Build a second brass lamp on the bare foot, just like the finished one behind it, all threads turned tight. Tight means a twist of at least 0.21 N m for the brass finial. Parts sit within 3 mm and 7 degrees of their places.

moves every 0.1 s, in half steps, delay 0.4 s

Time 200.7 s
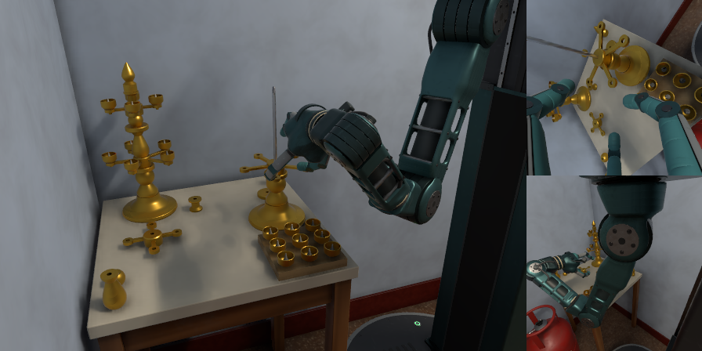C524 R511579440472569567515572432078t500435653i519511653m453527653e567594424

hold
hold
hold
hold
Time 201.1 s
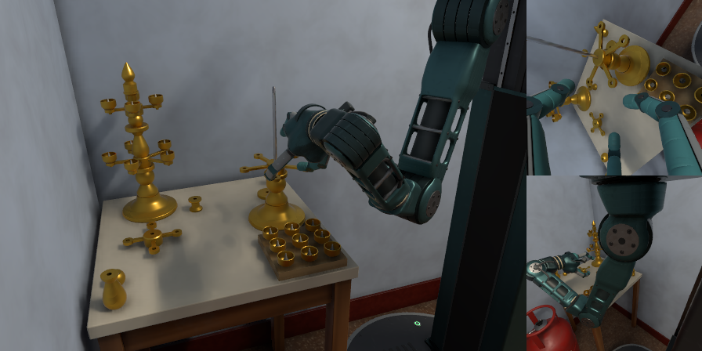C524 R511579440472569567515572432078t500435653i519511653m453527653e567594424

R480504492504492496500
R456510481508484494500
R424518469514472490500
R403524461516464488500
R391528454514460488500
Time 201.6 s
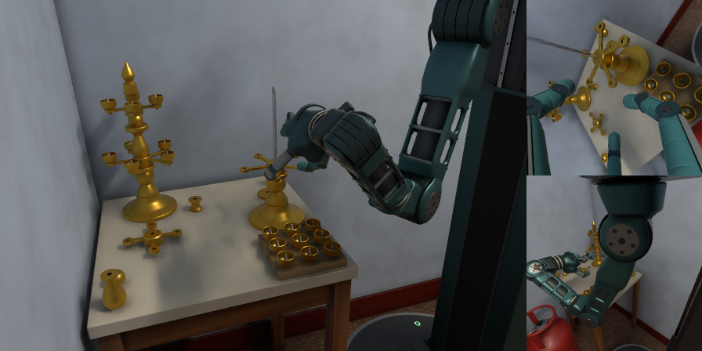C524 R508580439471569567519573434078t500435653i519511653m453527653e567594424

R387528452510460490500
R387530452506460492500
R387530452502460492500
R387532452498462494500
